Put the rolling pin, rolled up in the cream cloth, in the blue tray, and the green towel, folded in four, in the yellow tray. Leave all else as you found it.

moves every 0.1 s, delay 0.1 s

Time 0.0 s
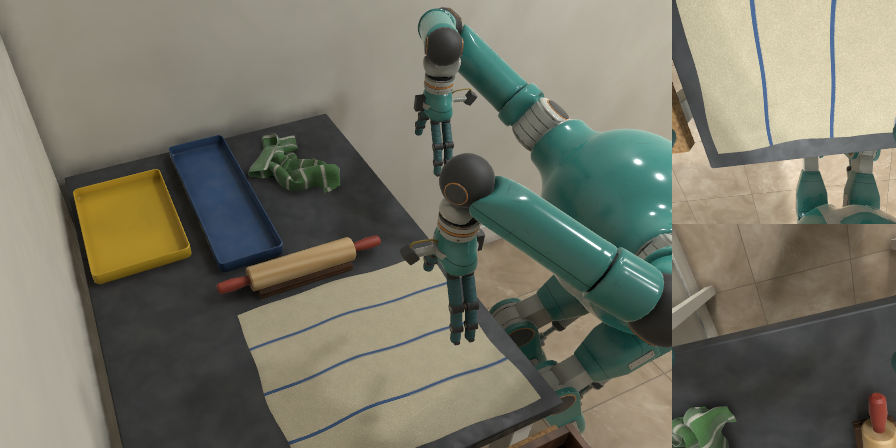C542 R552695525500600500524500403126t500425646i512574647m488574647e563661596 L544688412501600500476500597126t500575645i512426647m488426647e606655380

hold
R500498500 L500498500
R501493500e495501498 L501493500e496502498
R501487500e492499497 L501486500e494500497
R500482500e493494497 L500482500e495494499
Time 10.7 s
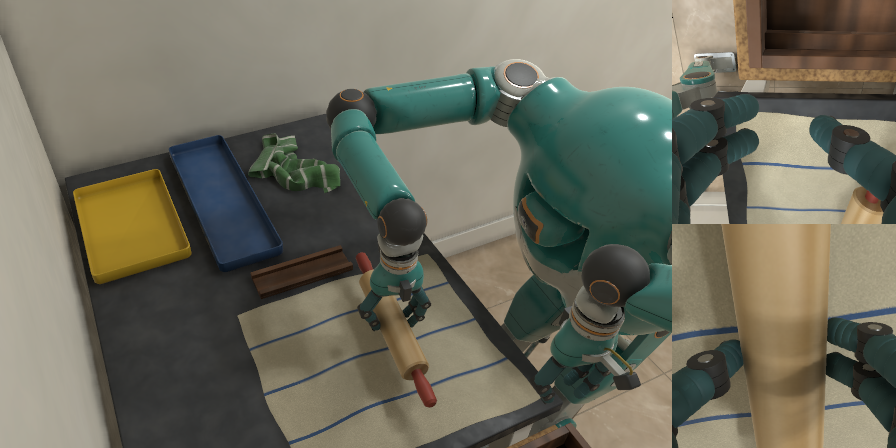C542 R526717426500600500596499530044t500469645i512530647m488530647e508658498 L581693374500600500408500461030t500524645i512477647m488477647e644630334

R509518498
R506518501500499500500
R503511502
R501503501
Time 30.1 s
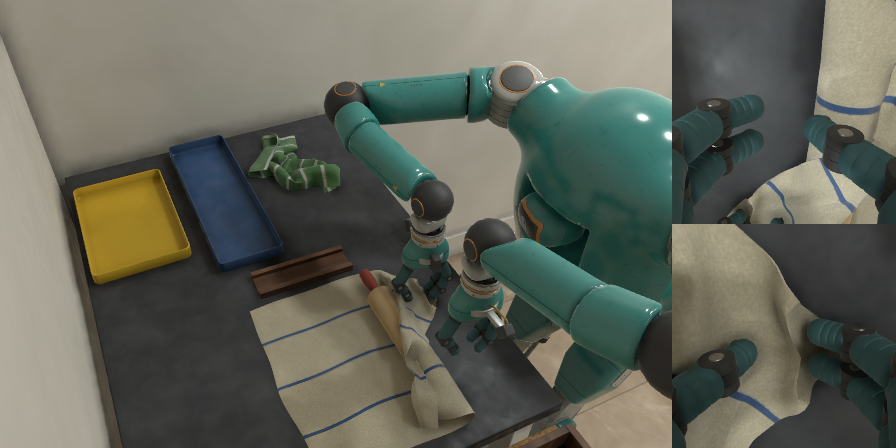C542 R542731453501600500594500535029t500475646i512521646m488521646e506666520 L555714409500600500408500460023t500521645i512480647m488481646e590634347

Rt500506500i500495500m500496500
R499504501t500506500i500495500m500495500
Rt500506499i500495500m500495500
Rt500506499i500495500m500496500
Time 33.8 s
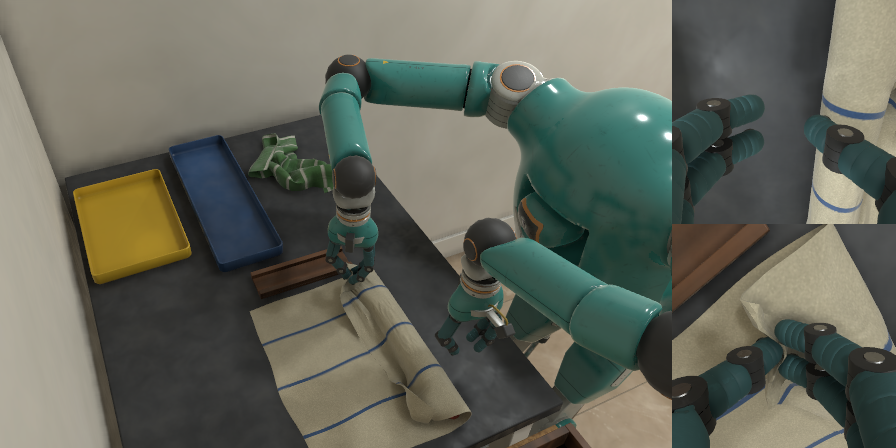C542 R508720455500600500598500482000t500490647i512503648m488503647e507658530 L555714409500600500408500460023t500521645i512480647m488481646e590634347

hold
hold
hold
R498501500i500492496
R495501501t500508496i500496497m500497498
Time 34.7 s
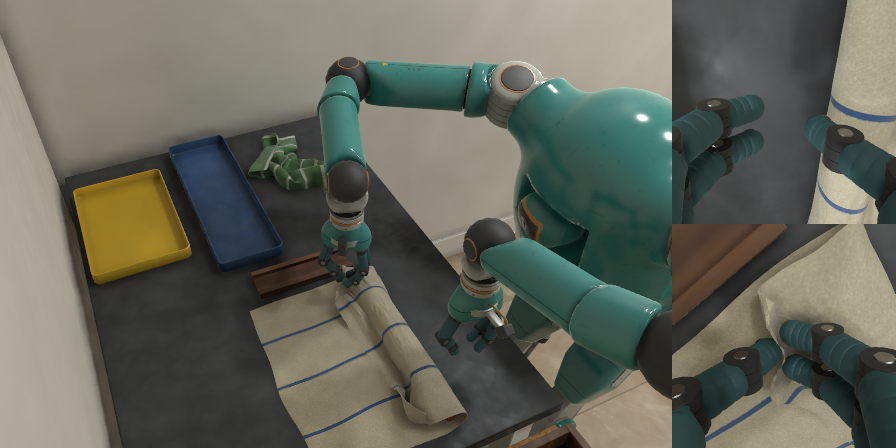C542 R505722456500600500598500482003t500488645i512508646m488509646e507659531 L555714409500600500408500460023t500521645i512480647m488481646e590634347

R495486500500497500500i500506500
R498478499500494500500t500499500i500502500e500486500
R512479497500488500500
R529486494500482500500
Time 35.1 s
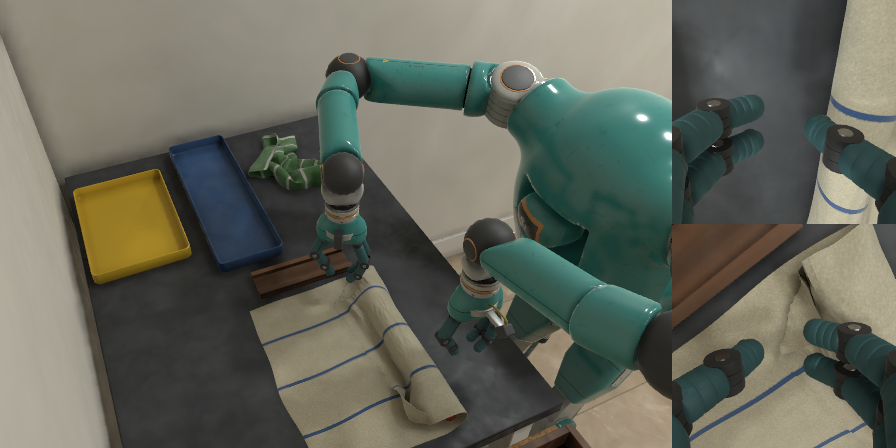C542 R504717456500600500599500486023t500479645i512520647m488519647e507656531 L555714409500600500408500460023t500521645i512480647m488481646e590634347

R543493490500478500500
R551498489500476499500
R554500489500474499500
R550500489500476500500
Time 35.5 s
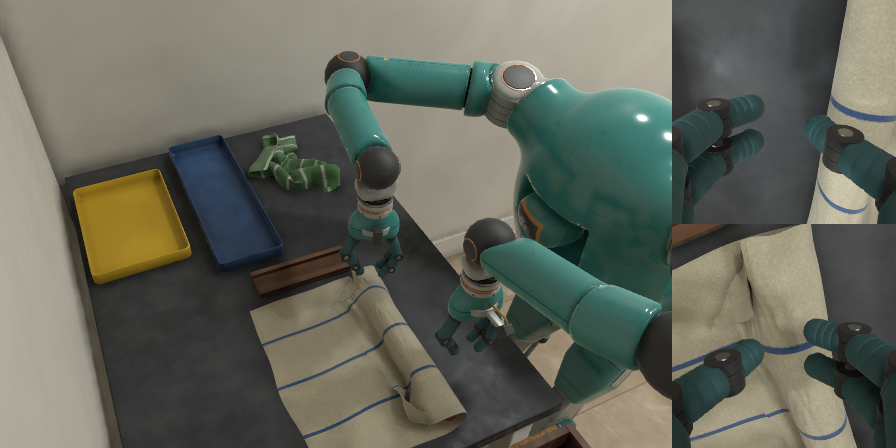C542 R520713452500600500598500518023t500479646i512520647m488520647e507655526 L555714409500600500408500460023t500521645i512480647m488481646e590634347

R531500493500485500500
R511500498
hold
hold
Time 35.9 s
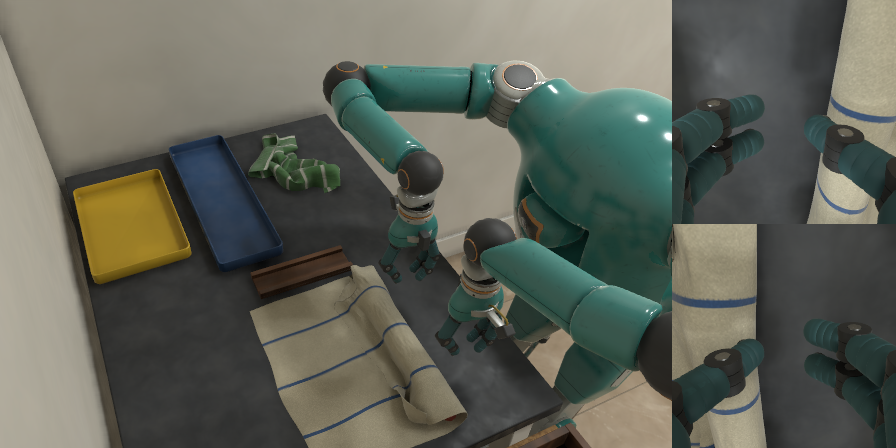C542 R535713450499600500592501540023t500479645i512520647m488520647e506656519 L555714409500600500408500460023t500521645i512480647m488481646e590634347

R500512500e500503501 L492513497
R499522500 L484523494
R489517496 L479518491
R478506491 L475506490
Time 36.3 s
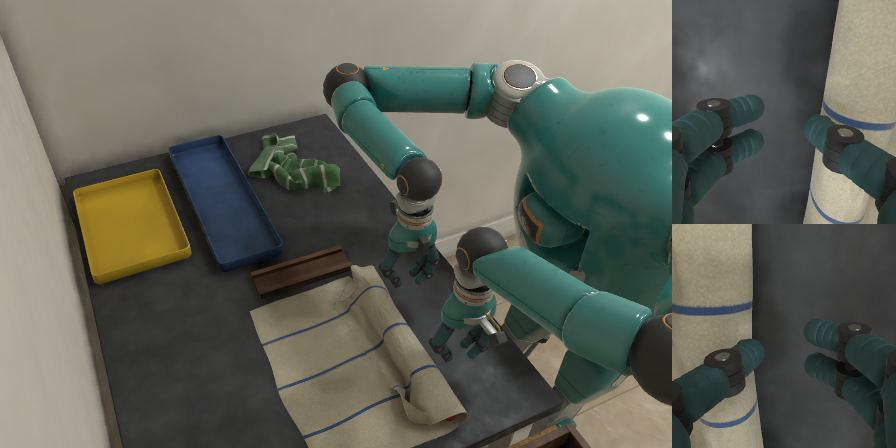C542 R535716450500600500592500540023t500479645i512520647m488520647e506657519 L553717408500600500408500460023t500521645i512480647m488481646e589637347

R470501487 L470500487
R465500485 L465500485e493502505
R462500484 L462501484e491504506
R461503484 L461501483e489506508
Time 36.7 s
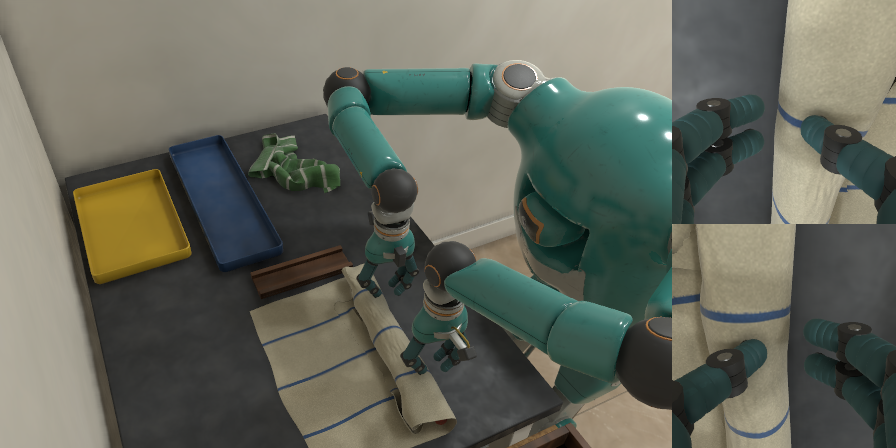C542 R525719445500600500592500540021t500481645i512520647m488520647e506658518 L541720403500600500408500460021t500519645i512480647m488481646e586639349

R461503484t500498501 L461500483e488507509
R461500484 L461499484e487505511
R462504485m500499500 L463504485
R465506485 L465505485
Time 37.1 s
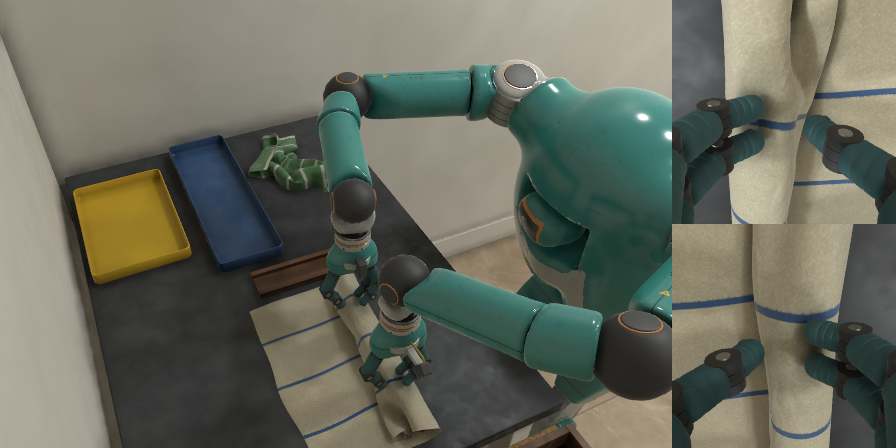C542 R506718437500600500592500540023t500479646i512519646m488520646e506658513 L523719395500600500408500460022t500521645i512481646m488481646e580642353

R478495490 L478493490
R495482498m500501501 L495481498500500501500
R519483508500500501500 L518482508
R537494516e499493518 L538494516
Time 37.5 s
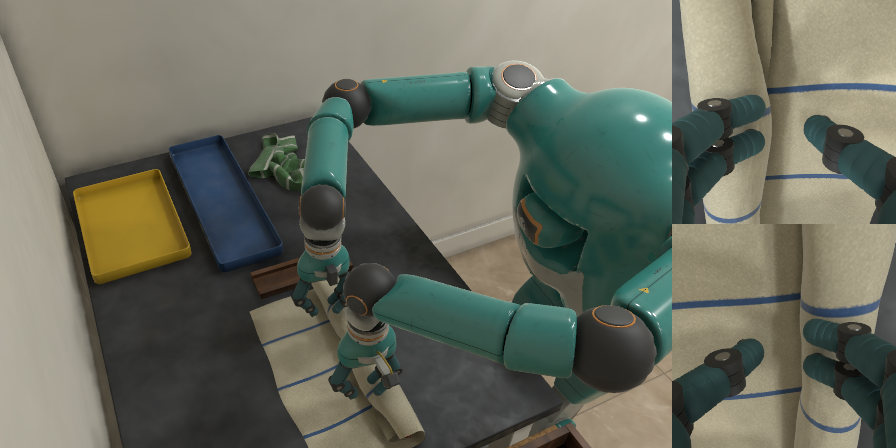C542 R496717433501600500592499540023t500479646i512519646m488519646e506658508 L513718390501600500408501461022t500521645i512481647m488481646e577642356

R545499519 L546500519
R543501518 L543502518
R529510512 L528510512
R511518504 L510518505
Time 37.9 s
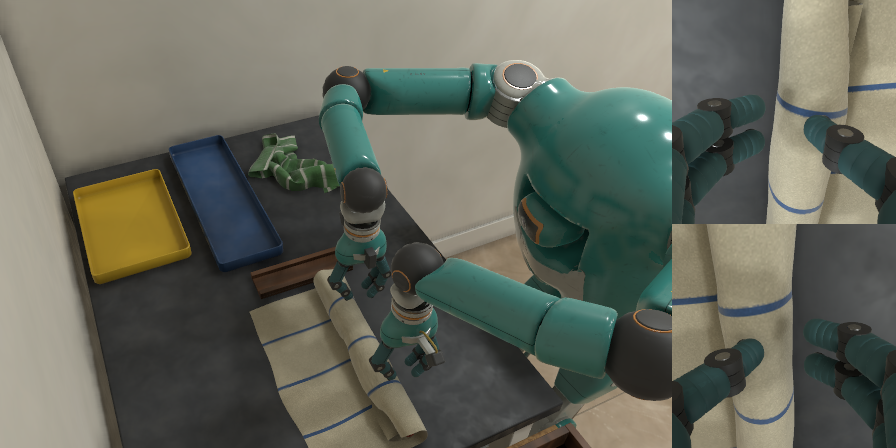C542 R514714441499600500592501540023t500479646i512519647m488519647e506656516 L531715398499600500408499460022t500521645i512481647m488481646e584639350

R492515497 L492515497e495505503
R478506491 L479505491
R469500487 L469499487
R464501485 L465502485
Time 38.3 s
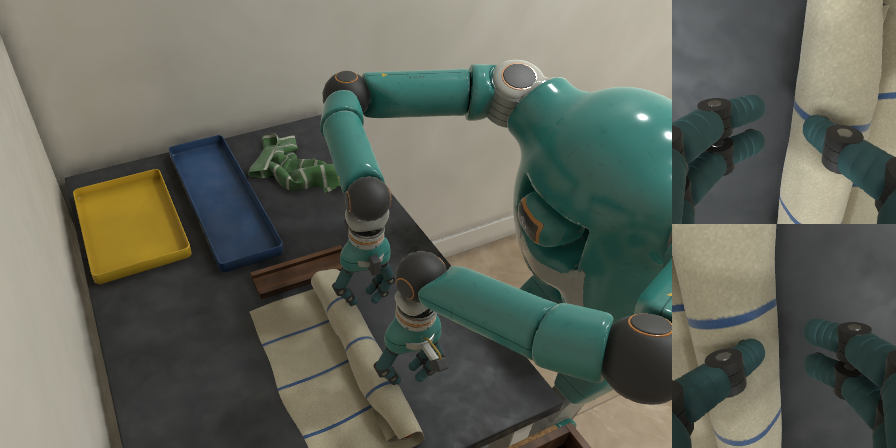C542 R512719440500600500592500540022t500481645i512520647m488519647e506659515 L529720398500600500408500460022t500520645i512481647m488481646e583640351

R461503484 L461503483
R461504484t500497501 L461503483t500502501
R462502483 L461500484
R462500483 L462499484
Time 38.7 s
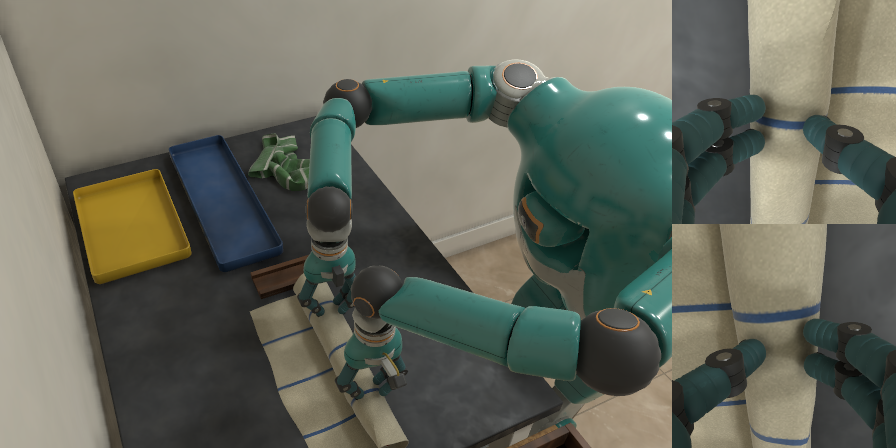C542 R496719433500600500592500539022t500480645i512520647m488519647e507660508 L513720391500600500408501460022t500521645i512481647m488481646e577645356

R462503484e504499473 L463504484
R464506485t500501500e506499473 L465505485
R477497490 L478495490
R494485497 L494482497i500498501m500497501
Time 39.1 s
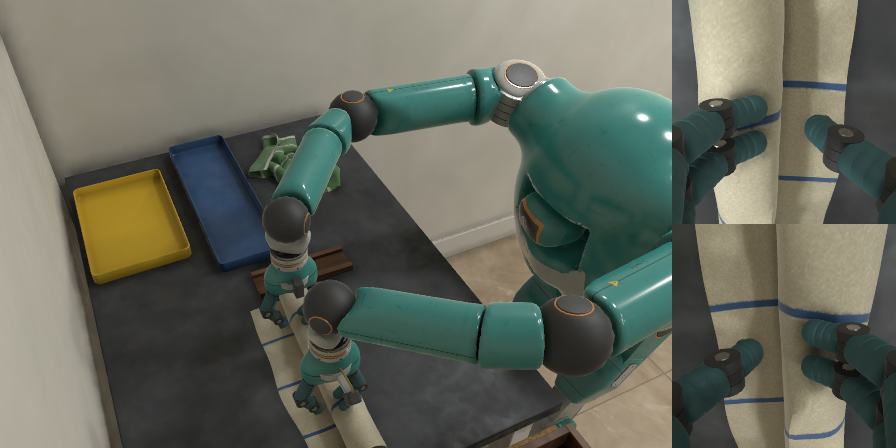C542 R481718427501600500592499540022t500479646i512518646m488517646e509659496 L497720384501600500408501460022t500521646i512482646m488482646e568650366

R518484507 L518483508m500499501
R537492516 L537492516t500499500
R545499520 L546499519
R543500518e496497529 L543500518e522485478
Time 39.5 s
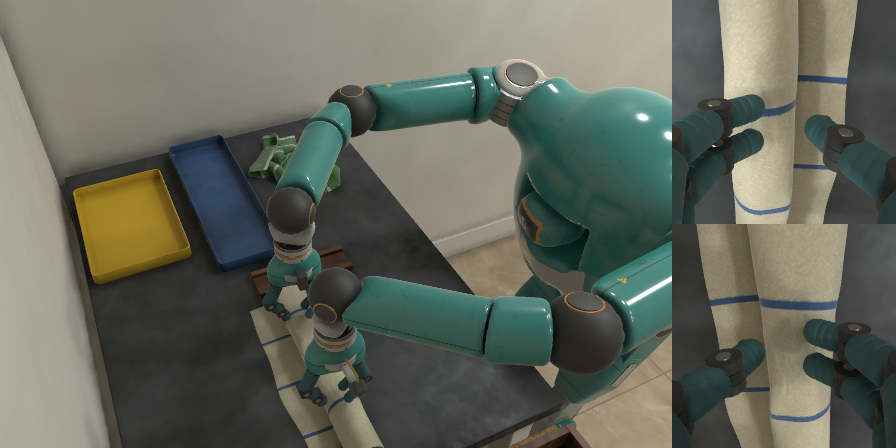C542 R486714429500600500592500540022t500480646i512519647m488519647e507657501 L503715386500600500408500461023t500521646i512481647m488480647e572645361

R528501512 L527501511
L510500504
hold
hold
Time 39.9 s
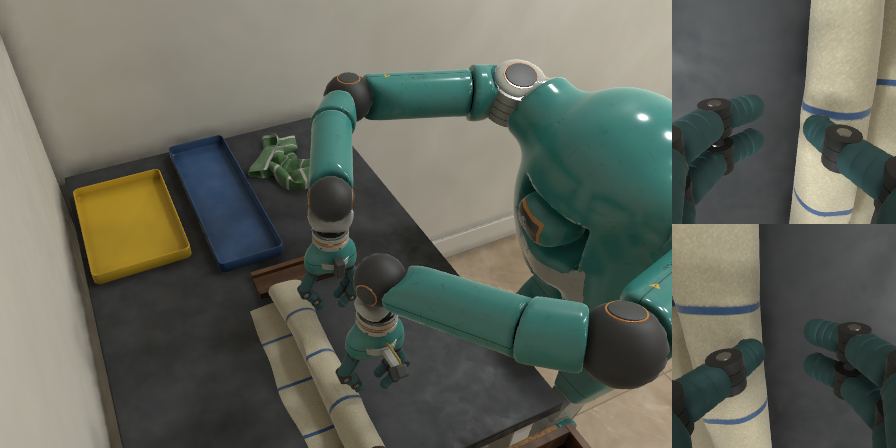C542 R498714434499600500592501540022t500480646i512519647m488519647e506656509 L515715392499600500408499460022t500520646i512481647m488480647e578641355

hold
hold
R503510501 L503510501506500502500
R504518501 L504519502513500505500
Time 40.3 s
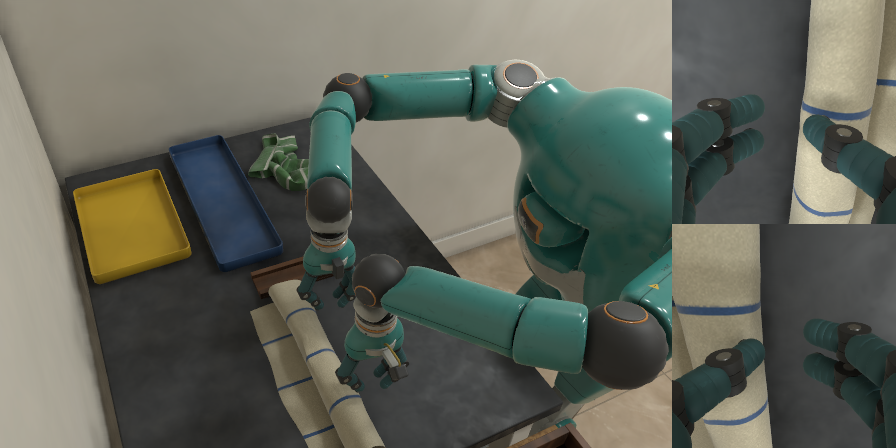C542 R498714434500600500592500540022t500480646i512519647m488519647e506656509 L515715392500600500408500460022t500520646i512481647m488480647e578641355

R494515497 L495515497515500506500
R480505491 L480504492514500506500
R469501487 L469500488509500504500
R464500485t500499500 L464500485t500501500
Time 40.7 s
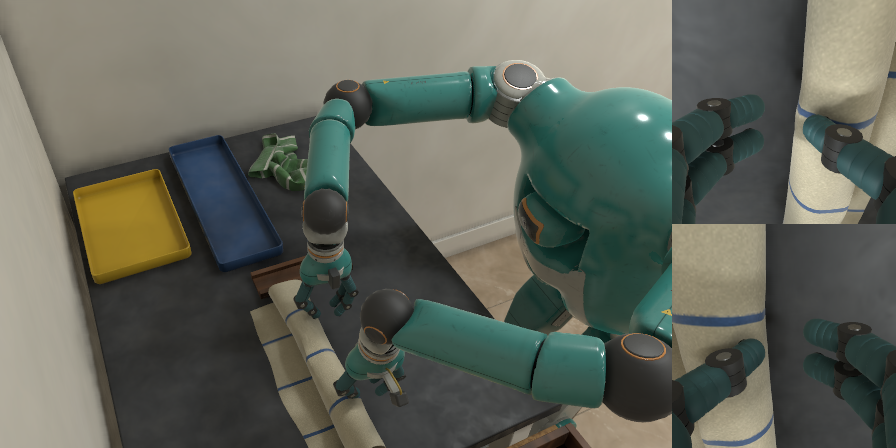C542 R495719433500600500592500540022t500480645i512520647m488519647e507659507 L512720391492598519408500460022t500520646i512481647m488480647e583648349

R461502484 L462502484
R461504484t500495501 L461502484500500501500
R461503484500500502500 L462500484498499504500t500501500
R464499485498500504500t500498501 L465498485497498507500
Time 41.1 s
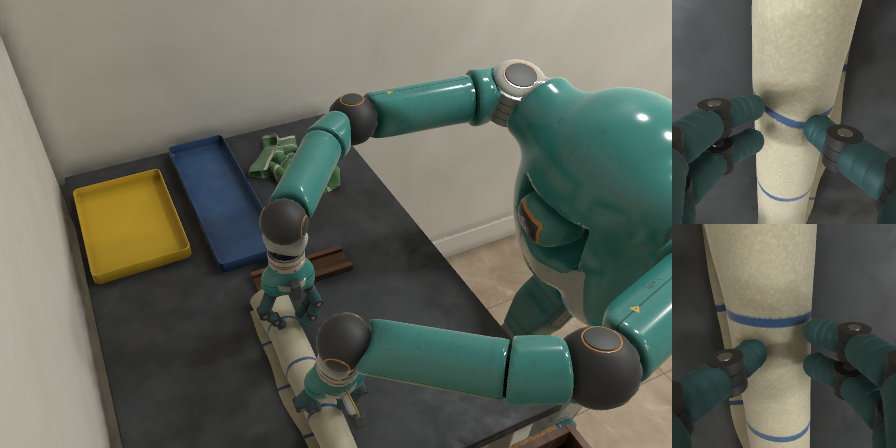C542 R479719426501600500592499540022t500480645i512520647m488519647e509660495 L496720384490597523408500461023t500520645i512481647m488480647e574653357

R472500488497500507500 L472501488496497508500i500501500
R480504491497500508500t500501500 L480504492496497508500
R489505495 L489505496
Rm500503501
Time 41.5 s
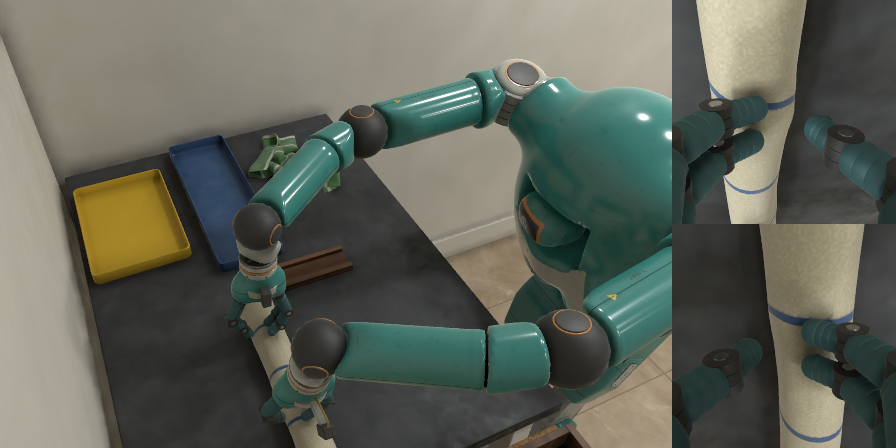C542 R467717421493600496592508539022t500478646i512517646m488517646e512659486 L484718379480596518410489458022t500521645i512483645m488480647e570654364

R500504500500500501500 L500504499499500501500i500495502
R500504500i500504502m500505502 Li500493503
Ri500505502m500506502 L500503500
Li500492503
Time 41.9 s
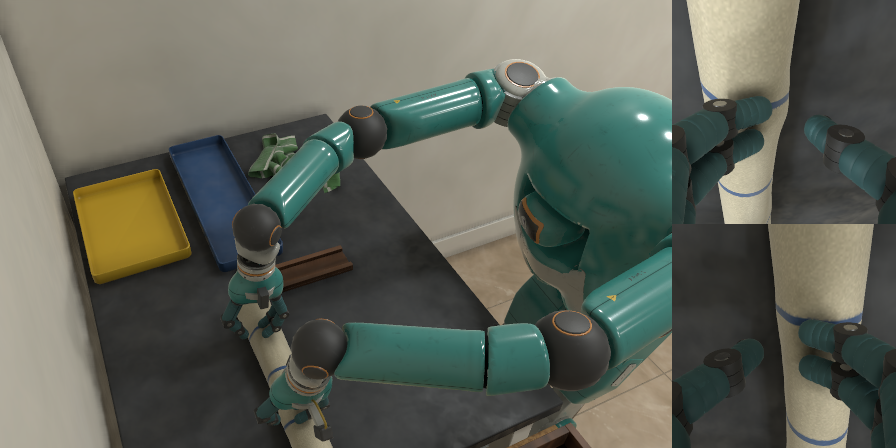C542 R466718420491600496591510539020t500479646i512517645m488516645e512660486 L483718379478596517410487458021t500521645i512485645m488480647e570655363

R501503500t500496500i500510502m500511502 Li500491503
R501498500t500488500i500521502m500521502 Li500491503
R501492499t500480500i500532500m500533500 Li500491503
R504490495t500477500i500538497m500539497e501491498 Li500491503
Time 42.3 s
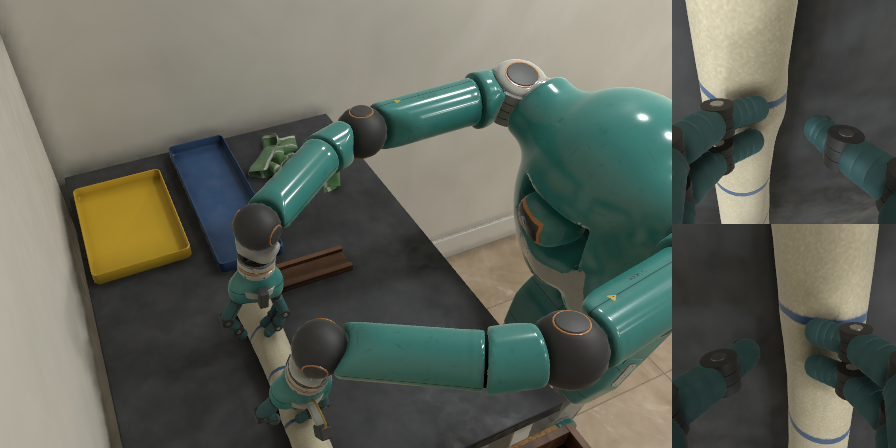C542 R466717420491600496591510539032t500475646i512524647m488523647e512659486 L483718378478596517410487458022t500521645i512483646m488480647e570654363

R509491490i500528496m500529496
R514494485500500501500i500505499m500505499 Li500491503
R517498481i500492501m500492501
R518500479i500490502m500489502 Li500491503
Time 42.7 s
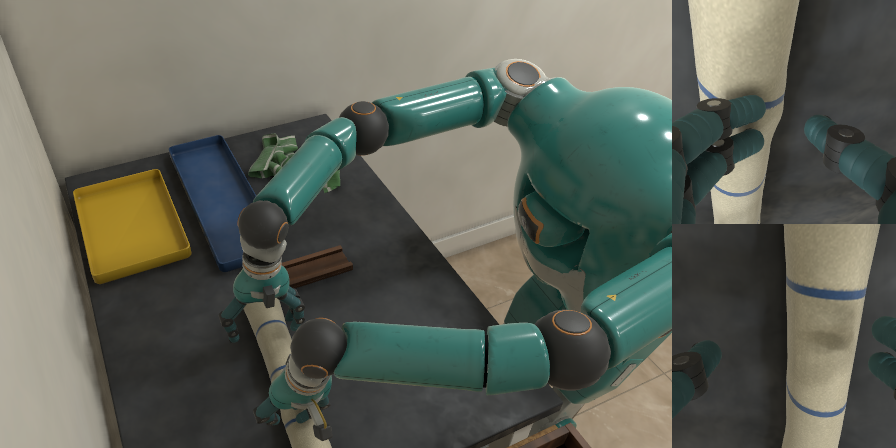C542 R470713417491599496591510539088t500453646i512558645m488559645e513656484 L483718378478596517410487458023t500521645i512481646m488480647e570654363

R518500479500500501500i500493501
R519500479m500496501
R518502480499500501500 Li500492503
R514506484
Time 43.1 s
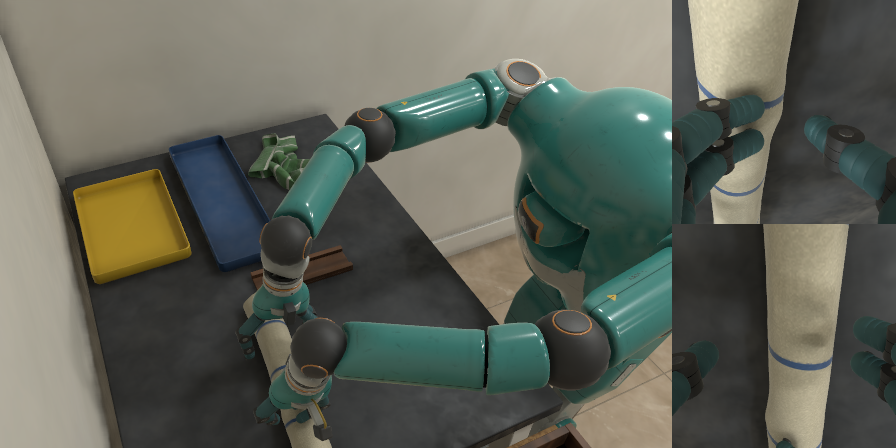C542 R478713408489599496591511539079t500452646i512548646m488548646e516657478 L483718378478596517410487458023t500521645i512480646m488480647e570654363

R509510488 Li500492503
R503515493
R499519497
R497521499
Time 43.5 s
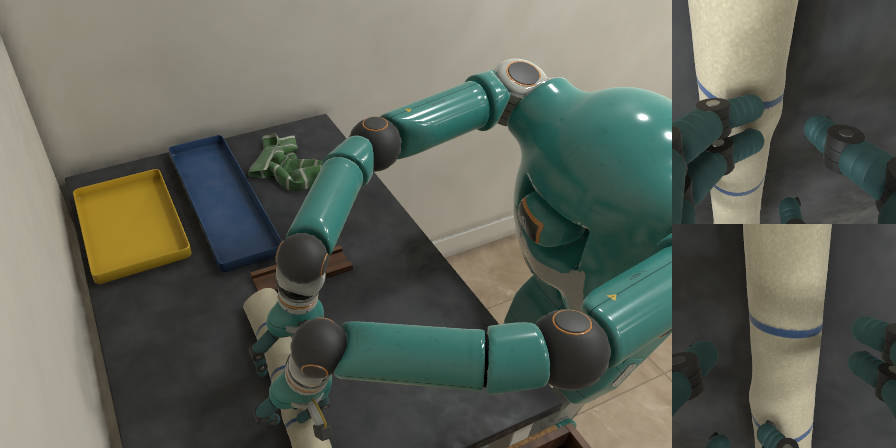C542 R483716402489599495591512539078t500452646i512547646m488547647e518659474 L483718378478596517410487458024t500521645i512480647m488480647e570654363

R497521499
R498521499
R497520499
R498512500
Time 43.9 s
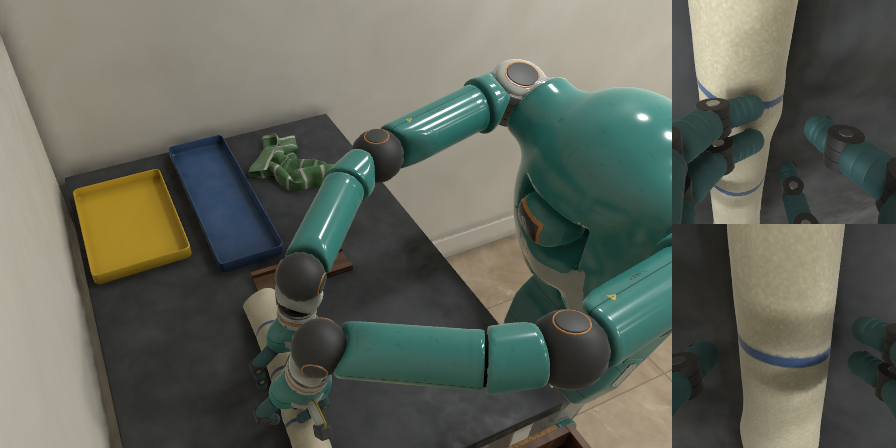C542 R482726402489599495591512539078t500452646i512547646m488547647e519664473 L483718378478596516410487458024t500521645i512480647m488480647e570654363

hold
hold
Rt500502500i500495500m500496500 Li500493503
R499501499t500503500m500495500
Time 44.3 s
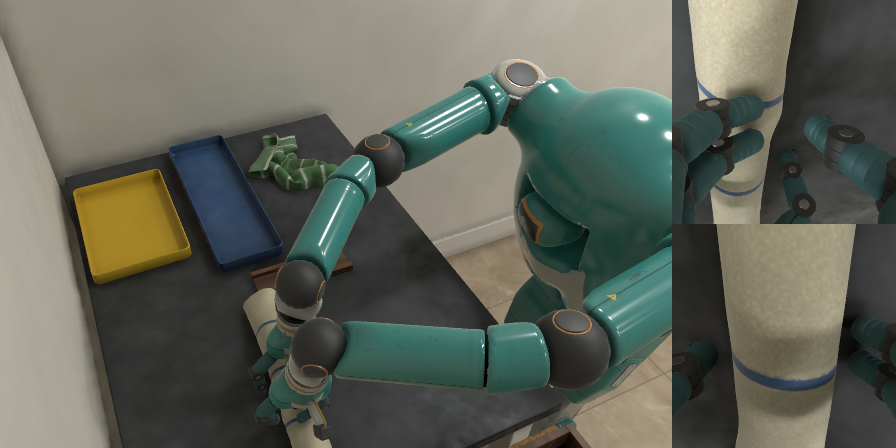C542 R481729402489599495591512539078t500452646i512547646m488547647e519666472 L483718378478596516410487458024t500521645i512480647m488480647e570654363

Rt500503500i500495500
Rt500503500i500495500m500495500
R500500500t500503500i500495500m500495500
Rt500504500i500495500m500495500
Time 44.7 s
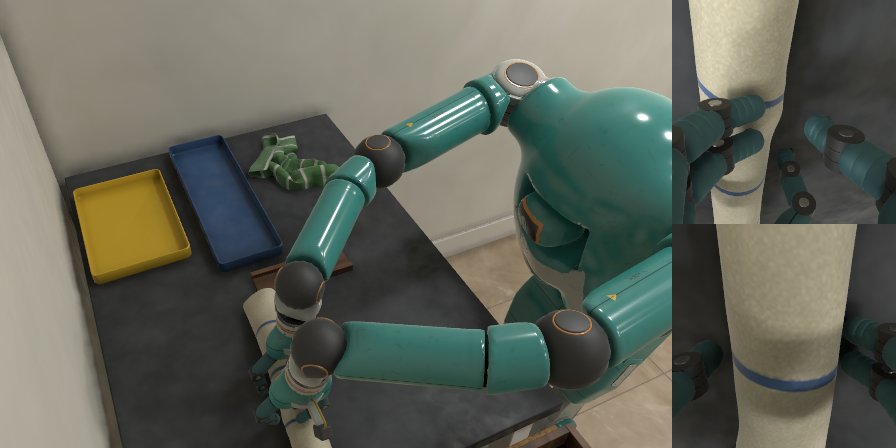C542 R481729402489599495591512539070t500455646i512541646m488542647e520666472 L483718378478596517410487458023t500521645i512481647m488480647e570654363

Rt500505500i500495500m500495500
Rt500505500i500495500m500495500
Rt500505500i500495500m500495500 Li500491502
Rt500505500i500495500m500495500
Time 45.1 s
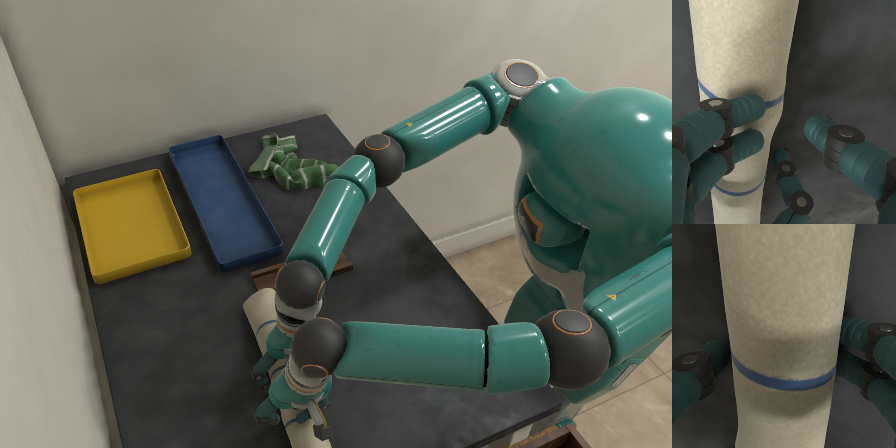C542 R481729402489599495591512539059t500460646i512535646m488536647e519666472 L483718378478596516410487458023t500521645i512481647m488480647e570654363

Rt500505500i500495500m500495500
Rt500505500i500495500m500495500
Rt500505500i500495500m500494500
Rt500505500i500495500m500494500
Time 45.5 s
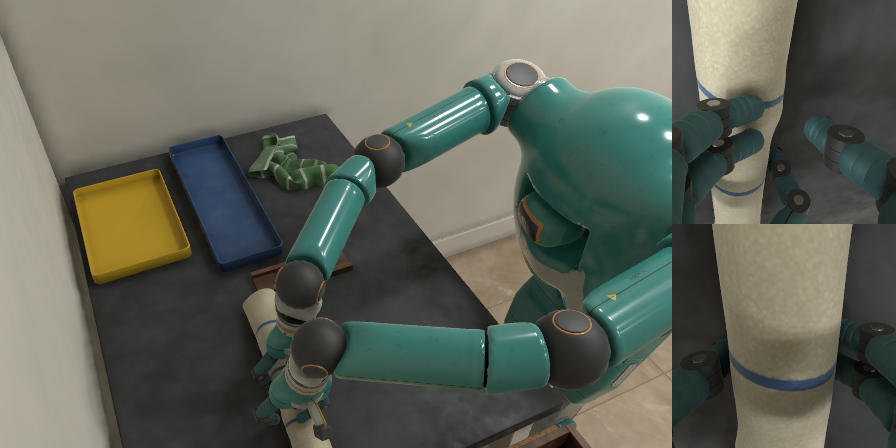C542 R481729402489599495591512539048t500466646i512531647m488530647e519666472 L483718378478596516410487458023t500521645i512480647m488480647e570654363

Rt500506500i500495500m500494500
Rt500501499i500494499m500493499
Rt500501499i500494499m500498499
Rt500506499i500496499m500495499
Rt500515497i500491498m500490497
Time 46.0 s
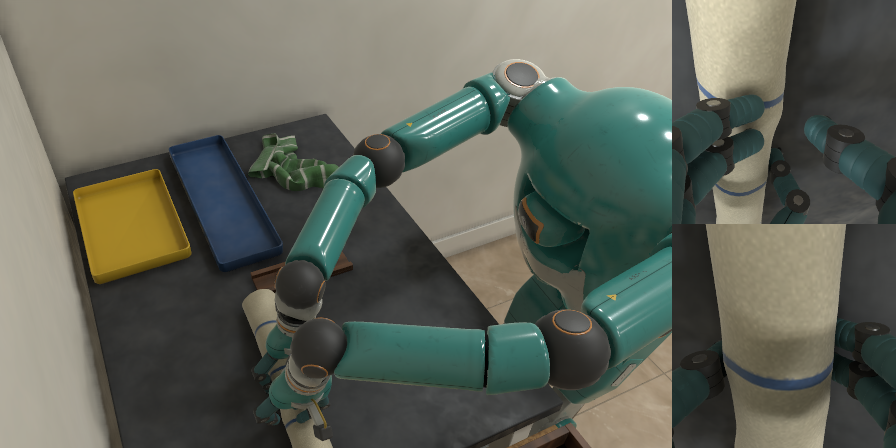C542 R481729402489599495591512539047t500465646i512529647m488528647e519666472 L483718378478596516410487458023t500521645i512480647m488480647e570654363

Rt500521494i500486496m500484495 Li500492502
R499499500t500522494i500484496m500483495 L501503500
R499495500e499493500 L505487497
R499489500i500485496 L509469494
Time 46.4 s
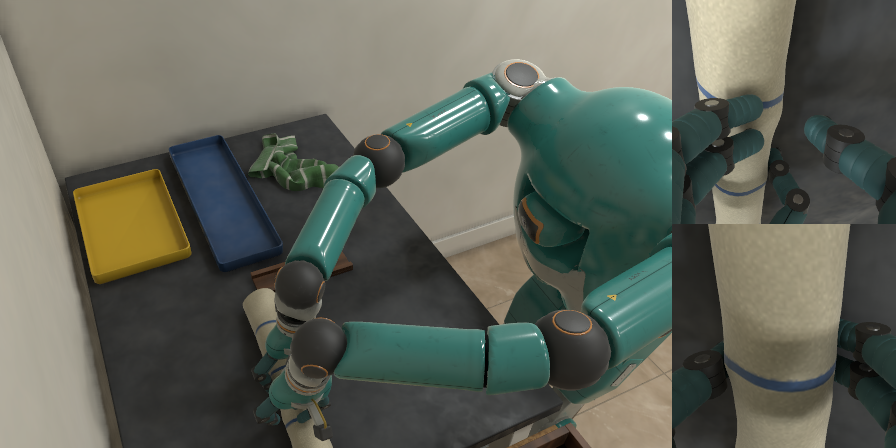C542 R481729402489599495591512539045t500467645i512529647m488528647e519666472 L483718378478596517410487458024t500521645i512480647m488480647e570654363

R500480500 L514455493i500498501
R501475501 L519454495i500505499
R497471507 L521460497i500507498
R493471516 L521468500499500499500
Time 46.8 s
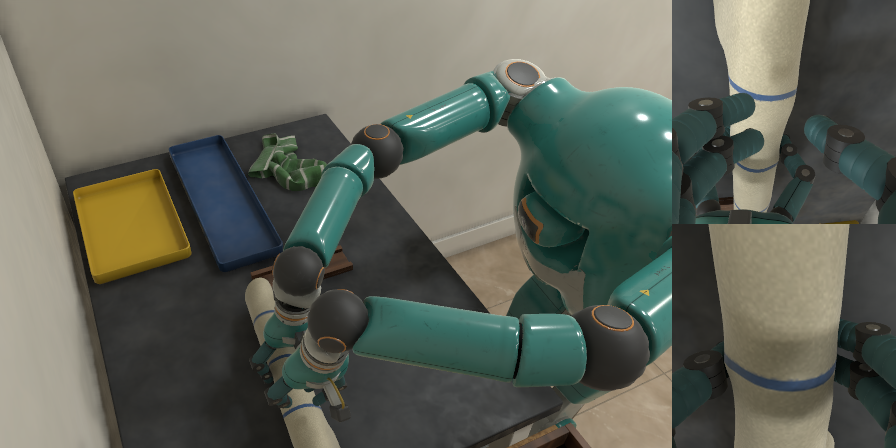C542 R481721402489599495591512539044t500467645i512529647m488528647e519661473 L490699375477596516411486457025t500521645i512476648m488480647e576645357

R488471529 L521479503498500497500
R484474540 L522489505498500496500e511487493
R481477547500500500500 L522495506498500496500e512488493
R481481549e486488547 L521496506498500497500
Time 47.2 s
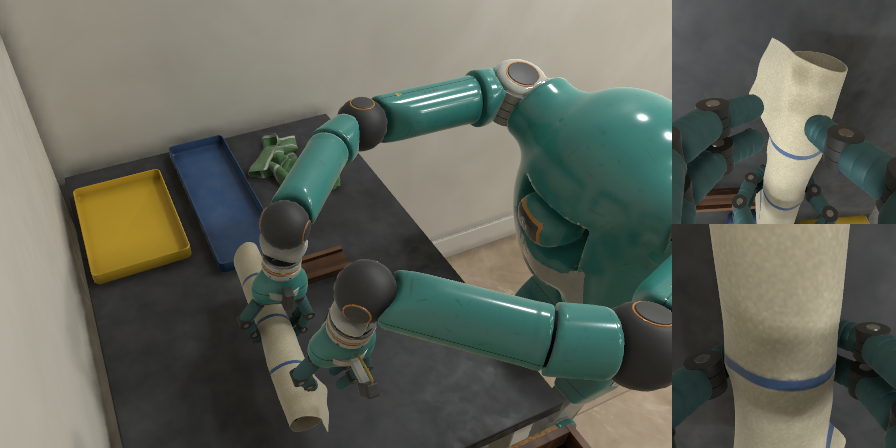C542 R475709416488599495591513539044t500467645i512529647m488528647e512655485 L499691377481597514410488458024t500521645i512480647m488480647e582637353

R480488551500500502500e489491549 L522497506498500497500
R480494552499501503500e492496551 L522496505498500496500
R480499554499501503500e495499551 L522498506497500496500
R478498554499501503500e499498550 L521496507497500496500
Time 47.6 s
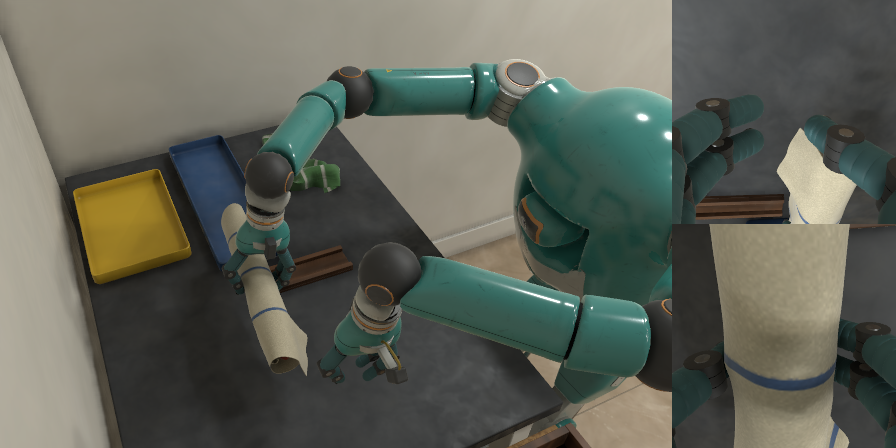C542 R467705435486599494591516539044t500467645i512529647m488528647e507652507 L507690379485598511410491458024t500521645i512480647m488480647e587633350

R478499553499501503500e502497546 L521496506498500496500
R479499553499501504500 L521496506498500496500
R479498553499500504500 L522496506498500497500
R479499554499500503500 L522497506498500497500
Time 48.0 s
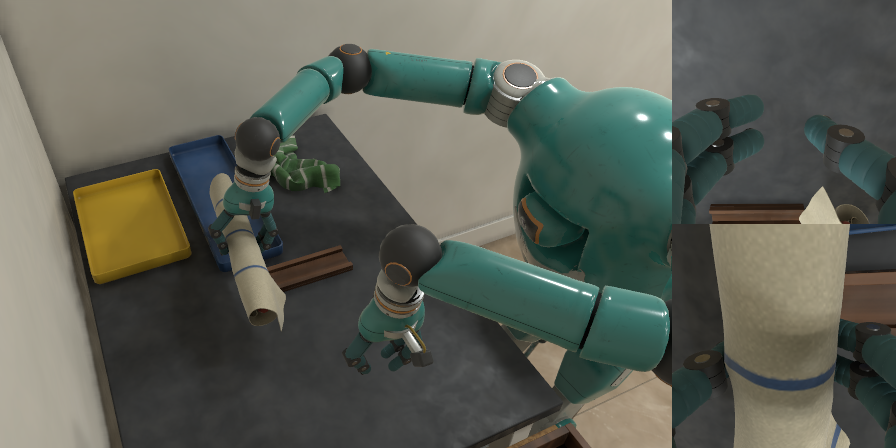C542 R456704461479598492590522537044t500467645i512529647m488528647e507651528 L518688382491599507409494458024t500521645i512480647m488480647e591630348

R479498553499501504500 L521496506497500496500
R479499553499501504500 L521496506497500496500
R479499553499501504500 L521497506498500496500
R479499553499501504500e513496529 L521497505498500496500
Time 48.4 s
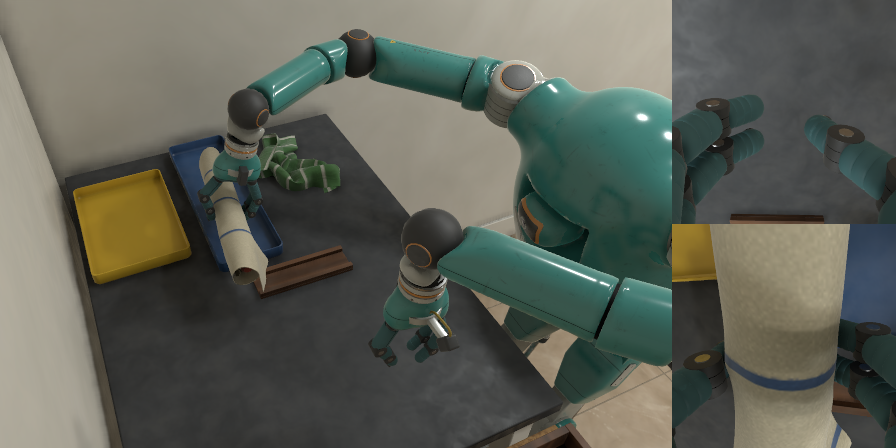C542 R446704485474596490589528536044t500467645i512529647m488528647e511651544 L527686385496600503409497458024t500521645i512480647m488480647e594628347

R481501550499501503500e512496524 L518497504498500497500
R482504546499501502500e510501519 L514497504498500498500
R483508541e506503512 L508498502
R485512537500500501500e506504510 L503500501500500499500
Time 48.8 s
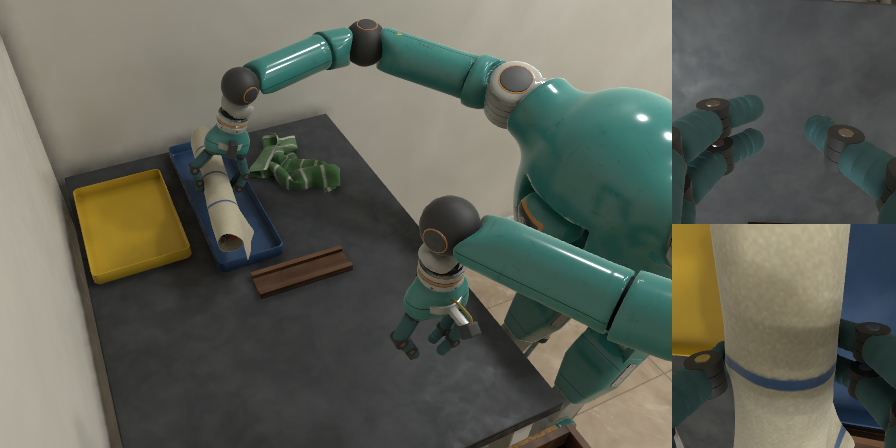C542 R438705503470595489589532534044t500467645i512529647m488528647e516650555 L534685386499600500409499458024t500521645i512480647m488480647e597626346

R486511535e502504506
R488513532e500506503
R493507519
R498501506
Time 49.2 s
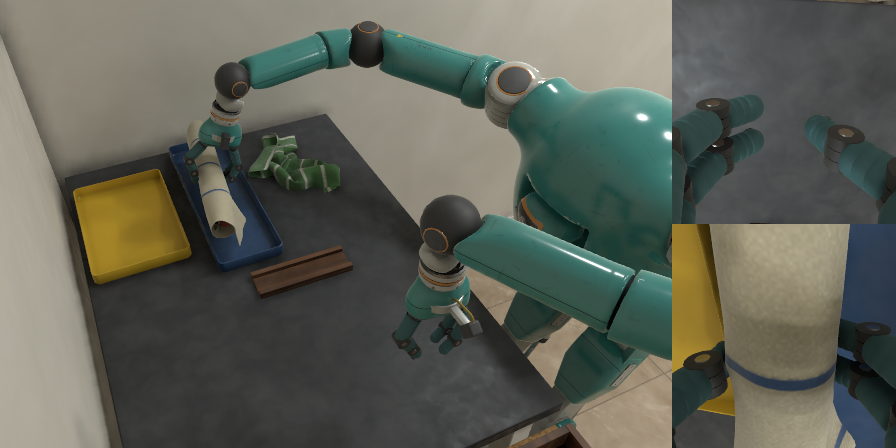C542 R431712520470595488588533534044t500467645i512529647m488528647e518653558 L534685387500600500409500458024t500521645i512480647m488480647e597626346

hold
hold
hold
R500499500
hold
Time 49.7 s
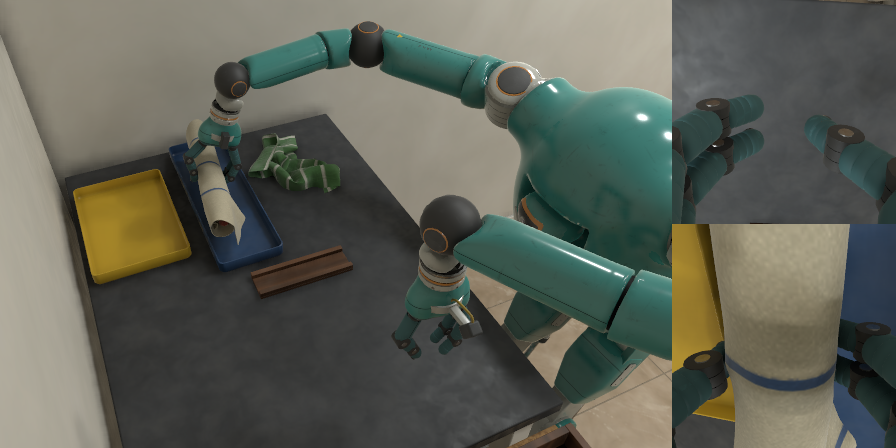C542 R431712520469594488588533534044t500467645i512529647m488528647e518653558 L534685387500600500409500458024t500521645i512480647m488480647e597626346

hold
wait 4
R502513501
R503526501
R505528502500499499500
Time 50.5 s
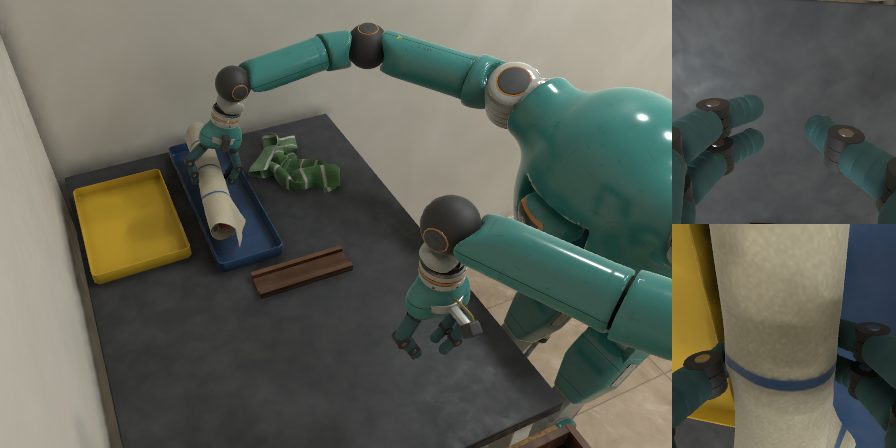C542 R432716521469595489588533534044t500467645i512529647m488528647e518654558 L535685387500600500409500458024t500521645i512480647m488480647e597626346

R505521502
R506518503
R506516502
R504509502
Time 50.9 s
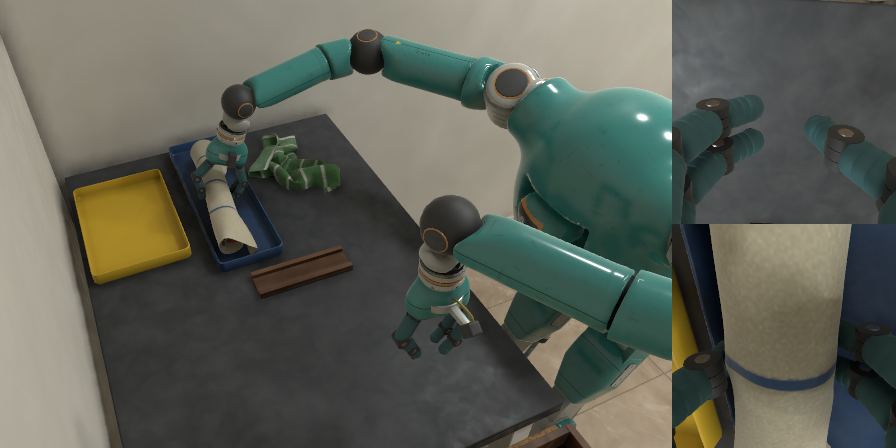C542 R434726521470595488588532534044t500467645i512529647m488528647e518658559 L534685387500600500409500458024t500521645i512480647m488480647e597626346

hold
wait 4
R500500500t500518496i500487497m500486497
R499499500t500506499i500498499m500497499
R499498499t500493500i500509500m500510500
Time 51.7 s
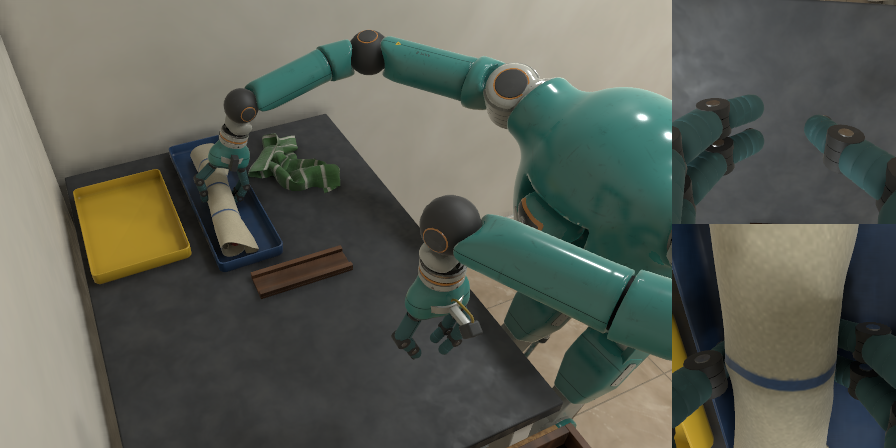C542 R434727522470595488588532534044t500467645i512529647m488528647e519658560 L534685387500600500409500458024t500521645i512480647m488480647e597626346

R499497499t500489500i500513500m500514500
R499498499t500487500i500513500m500514500
R499499500t500493500i500507500m500508500
R499499500t500498500
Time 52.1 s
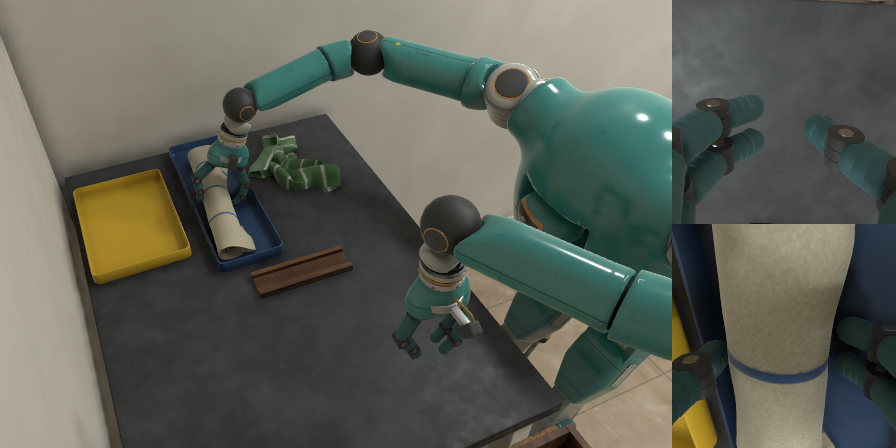C542 R434727521470595488588532534066t500458646i512541647m488540647e518658560 L535685387500600500409500458024t500521645i512480647m488480647e597626346

R499497500
R502490501
R504483502m500500499
R507476502m500499500
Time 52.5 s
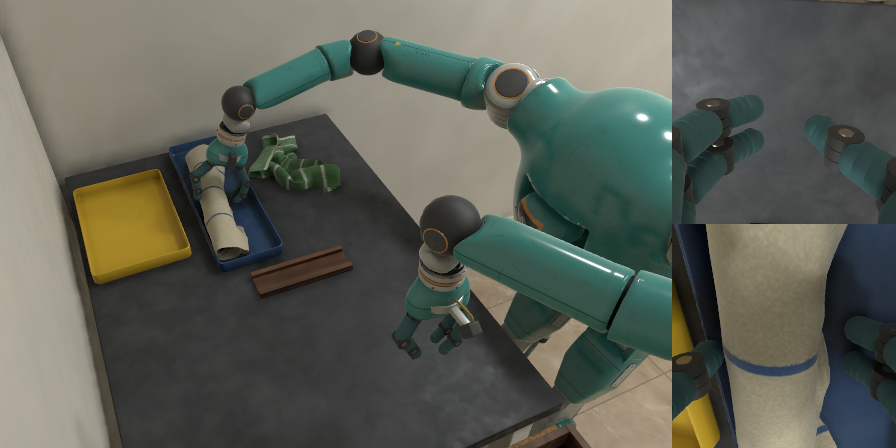C542 R433726521470595488588532534071t500455646i512543647m488544647e519658560 L534685387500600500409500458024t500521645i512480647m488480647e597626346

R509473503500501500500
R511474508499505499500e509483511
R512479514497512497500
R514488524494523494500
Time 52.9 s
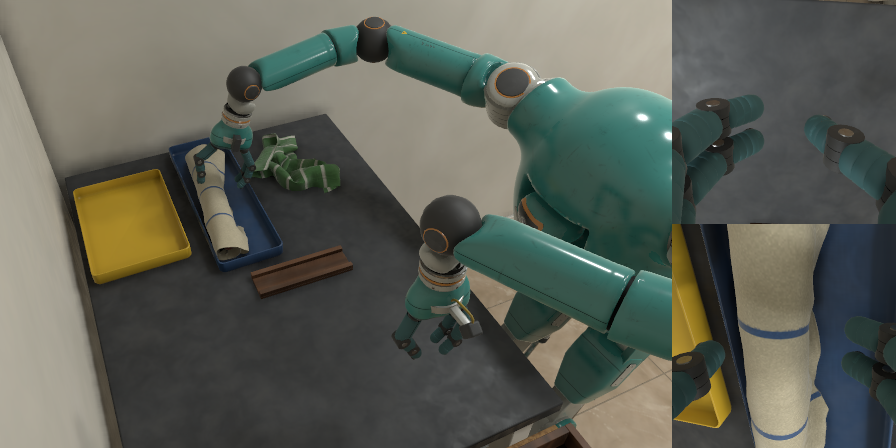C542 R437715523470595489589532533070t500456646i512543647m488543647e522652564 L535685387500600500409500458024t500521645i512480647m488480647e597626346

R516496533492533492500
R518502538491540491500
R518503540491543491500
R518503541492545491500
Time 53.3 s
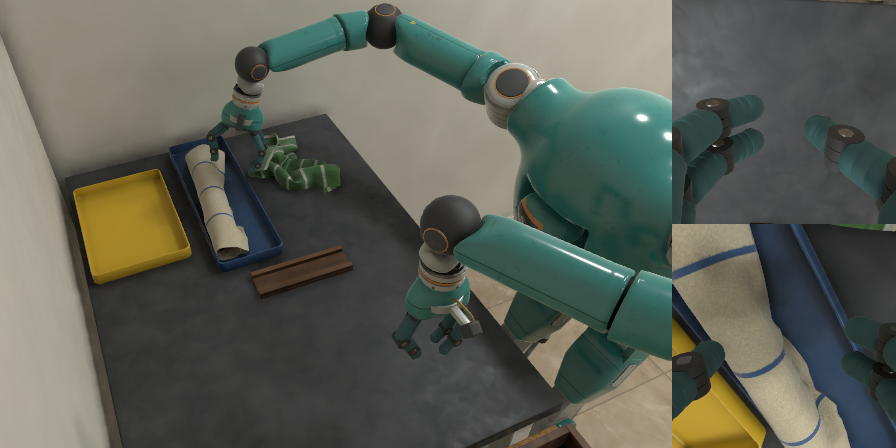C542 R444711537476597491596523485070t500456646i512543647m488543647e528648571 L534685387500600500409500458024t500521645i512480647m488480647e597626346

R518504541493545491500
R518505541495545491500
R518504541496545492500
R518503541496545493500
